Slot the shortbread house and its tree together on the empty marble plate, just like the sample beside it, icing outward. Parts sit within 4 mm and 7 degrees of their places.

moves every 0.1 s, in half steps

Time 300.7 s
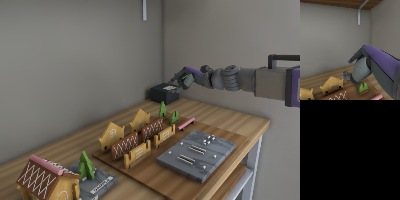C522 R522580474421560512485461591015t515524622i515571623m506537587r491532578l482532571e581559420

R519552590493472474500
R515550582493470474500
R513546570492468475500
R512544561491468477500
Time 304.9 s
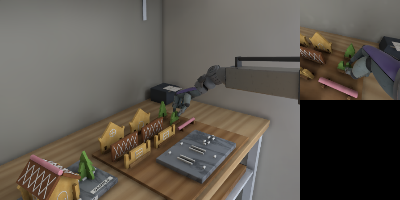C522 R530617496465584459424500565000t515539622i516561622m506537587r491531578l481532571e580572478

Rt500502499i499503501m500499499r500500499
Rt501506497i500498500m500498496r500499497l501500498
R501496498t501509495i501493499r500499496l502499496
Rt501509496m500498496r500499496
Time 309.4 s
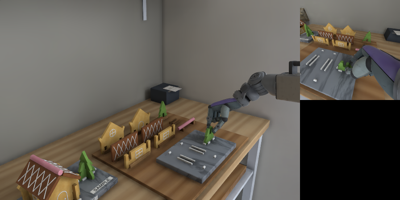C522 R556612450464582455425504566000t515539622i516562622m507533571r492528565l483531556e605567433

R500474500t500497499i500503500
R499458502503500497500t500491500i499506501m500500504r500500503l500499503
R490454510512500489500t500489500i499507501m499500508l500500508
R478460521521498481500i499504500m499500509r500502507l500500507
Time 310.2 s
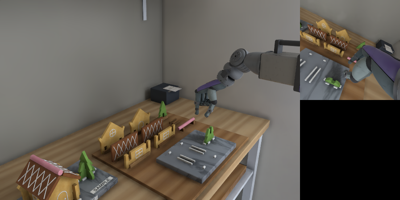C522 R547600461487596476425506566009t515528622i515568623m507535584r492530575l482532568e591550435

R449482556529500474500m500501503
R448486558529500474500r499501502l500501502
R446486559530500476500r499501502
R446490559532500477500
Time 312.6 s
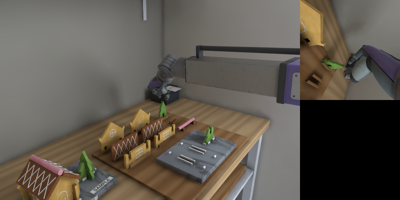C522 R514601503537582544424500565009t515528622i515568623m507536586r491531579l482532570e535555446

hold
R503496500
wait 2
R503516500t500504500i501496499
R504534498t500505500i501494499
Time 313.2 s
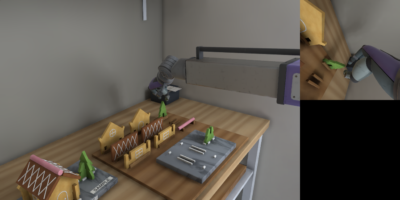C522 R515603503537582544424500565006t515529622i516565623m507536586r491531579l482532570e536556447

R504540498t500505500i500496500
R503530500t500505500i500501500
R503516500t500504500i500502500
R503508500t500504500i500498500
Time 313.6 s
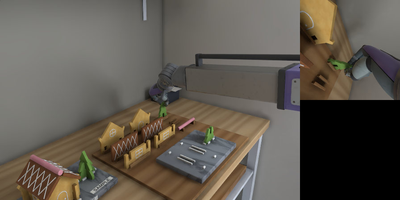C522 R515609503537582544424499565000t515535622i516564622m507536586r491531579l482532570e536562447

Rt500504500i500498500
R501502498t500504500i499500500
Rt499504500i500499500
R501502498t500504500i501496499
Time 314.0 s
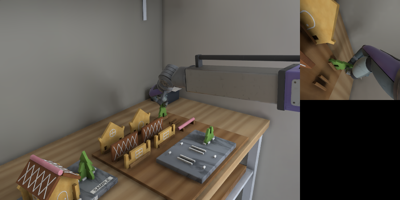C522 R515609503537582544424500565000t515539622i516563622m507536586r491531579l482532570e536563447

Rt500505500
hold
Rt500505498i500499500r500500499
Rt501509495i501494499m500498496r500499496l501500497
Rt501511494i501491498l502499496
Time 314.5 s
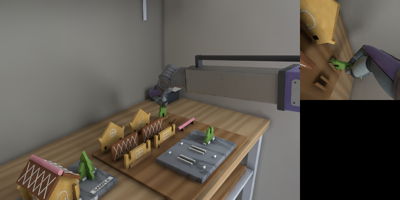C522 R515610503537582544424500565000t516540622i516561622m506536586r491531578l482532570e536563447

Rm500498496r500499496
Rt500511496i501490497m500498496r500499496l502499496
Rm500498496r500499496l501499496
R503494500i501491498m500498496r500499496l501499496
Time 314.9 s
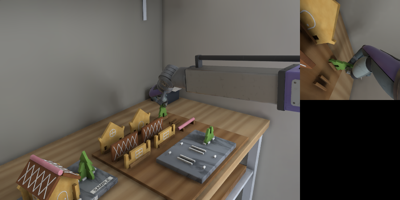C522 R515610503537582544424500565000t515540622i516559622m506535583r491530574l483531564e536563447

R504486498500498500500t501512496m500498496r500499496l501499496
R503472497500496500500m500499496r500499496l501500496
R509466489498486499500m500499496r500499496
R519468477498474499500m501499496r500499496
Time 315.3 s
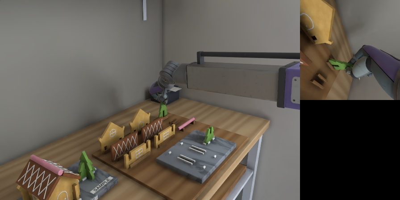C522 R515606502536582545422500562000t515540622i516559622m506534580r492529569l484530559e538559446

R529472464500466500500m501499496r500500496l500501498
R534474455502462501500m500499496r500500496
R538474454502462501500
R540474450500462500500m500499496r500500497
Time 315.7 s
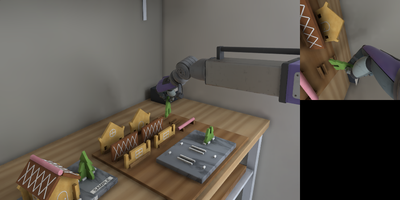C522 R521600494523581553408500540000t515540622i516559622m507533576r492528566l483531557e552555440

R543474447500460500500m500499496r500500497
R541476446499460502500
R543476445497460500500m500500496
R544476446498460499500
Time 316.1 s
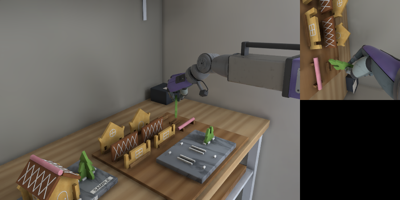C522 R529595483507582557401500513000t515540622i516559622m507533572r492528565l483531556e567551433

R544476446500460500500
R543478445499462502500
R543480445497462500500
R544480446498460499500
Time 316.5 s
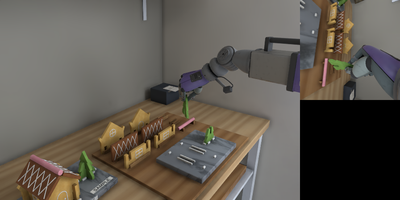C522 R537591472491581558401500485000t515540622i516559622m507533570r492528565l483531556e581547429

R543480447498460499500
R543482447497460500500
R543486447497460500500
R542488449498460499500
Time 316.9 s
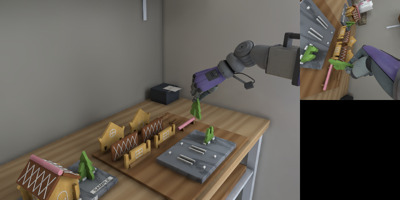C522 R545587461475581553409500458000t515540622i516559622m507533570r492528565l483531556e592544426

R539488452498460499500
R538492456498462499500
R534498458498462499500
R529504464497466497500
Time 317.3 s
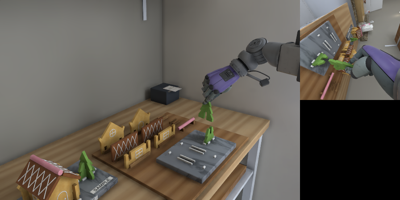C522 R551586452463581546422500437000t515540622i516559622m507533570r492528565l483531556e600542426

R522508476497472497500
R512510489498480499500
R505508497498488499500
hold
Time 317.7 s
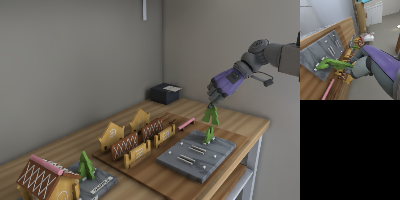C522 R554587447456582538435500424000t515540622i516559622m507533570r492528565l483531556e601544428

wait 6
R500500500
hold
hold
hold
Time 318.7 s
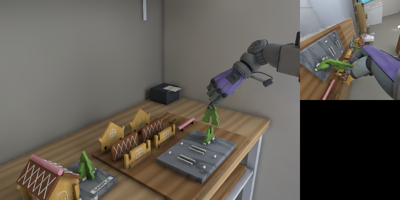C522 R554588448457582537435500424000t515540622i516559622m507533570r492528565l483531556e601544429

R500514497497504500500
R498530499496506502500
R498540499497506500500
R500540500
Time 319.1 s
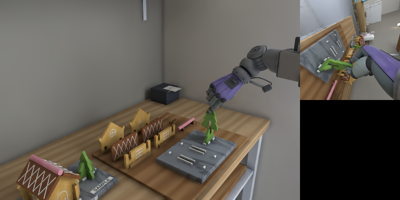C522 R554592447457582537433498426000t515540622i516559622m507533570r492528565l483531556e601548428

R501536498500500500500
R501532498
R501530498
R500530500
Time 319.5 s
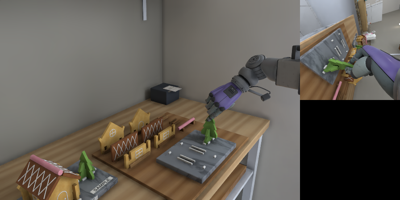C522 R554601447457583537433498426000t515540622i516559622m507533570r492528565l483531556e601554428

R502526501
R503522500
R501512498
hold
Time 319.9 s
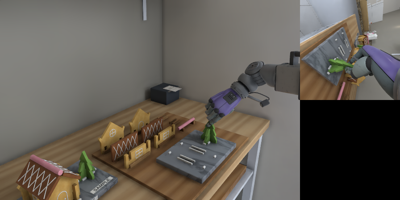C522 R554605447457583537433498426000t515540622i516559622m507533570r492528565l483531556e601558429

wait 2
R500500500t501506498i500496499r500500499
R500502500t499500500i500499500r500500499l501500500
R502500501t500499500i500501500r499500500l500500499
R502498501r499500500l500500501
R500496500t501499499i500501500r500500499l500500501
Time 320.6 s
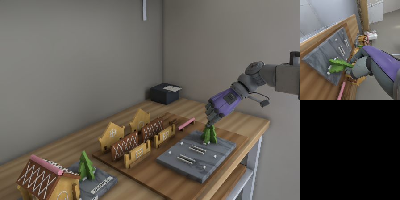C522 R554605447457583537433498426000t515538622i516560622m507533570r491528565l483531556e601558429

R501490498i500501500r501500500
R501472498t500495500i499505501m500500501
R500454500500502500500t500490500i499508501m500502505r500500504l500499505
R494454501500512500500m500501510r499502509l499500509
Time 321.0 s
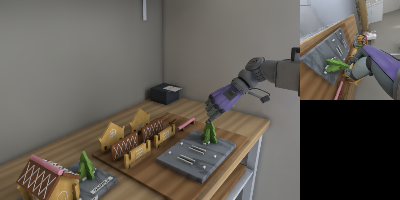C522 R554600447458583537432498426000t515534622i515565623m507533572r492528566l483531557e601554428

R487466500500524500500i500503500m500500510l499500507
R476480501500534500500m500501509l500500506
R467492502502538501500m500502505r500502505l500502507
R465500502502540501500m500502504r500501503
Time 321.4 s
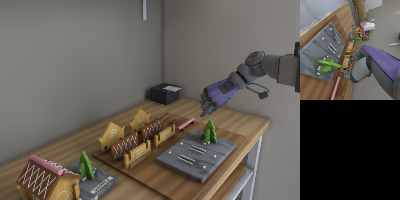C522 R549596448467583545418499443008t515528622i515567623m507535583r491530575l482531566e598550422

R462504502503540500500m500501503r500501503l500502504
R459506503503540500500
R459508506502538501500m500501502l500500501
R459510506502538501500
